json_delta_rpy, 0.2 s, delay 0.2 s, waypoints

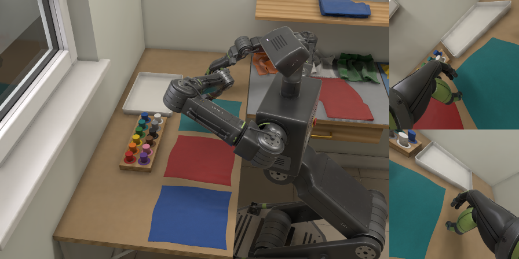R 395 -331 79, 0 2 -100, 100 7 0, 42, tips 15 19 124, 24 75 125, 7 76 125, -10 40 66, -22 39 59. L 385 -92 71, -1 -3 -100, -100 -6 1, 41, tips 15 -19 124, 24 -75 125, 7 -75 125, -10 -40 66, -21 -39 60. Base. Camera -163 1258 1141, 31 -72 -62, -92 -38 -1

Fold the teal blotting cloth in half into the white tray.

{"right": {"position": {"x": -0.3, "y": 28.5, "z": -28.6}, "rotation": {"roll": 0.5, "pitch": -0.3, "yaw": 5.9}, "thumb": {"thumb_x": -0.1, "thumb_y": 0.2, "thumb_z": 0.0}, "index": {"index_x": 0.0, "index_y": -0.1, "index_z": 0.0}, "middle": {"middle_x": 0.0, "middle_y": 0.1, "middle_z": 0.0}, "ring": {"ring_x": -0.1, "ring_y": 0.1, "ring_z": -0.7}, "little": {"little_x": 0.1, "little_y": -0.1, "little_z": -0.7}}, "left": {"position": {"x": -32.7, "y": 3.1, "z": -22.6}, "rotation": {"roll": 0.1, "pitch": -0.1, "yaw": 5.9}, "thumb": {"thumb_x": 0.2, "thumb_y": -0.5, "thumb_z": 0.0}, "index": {"index_x": -0.1, "index_y": 0.9, "index_z": 0.0}, "middle": {"middle_x": -0.1, "middle_y": 0.9, "middle_z": -0.1}, "ring": {"ring_x": -0.1, "ring_y": -0.1, "ring_z": -0.2}, "little": {"little_x": -0.1, "little_y": -0.4, "little_z": -0.5}}, "base": {"forward": -0.1, "left": 0.2, "turn_left": 0.0}}
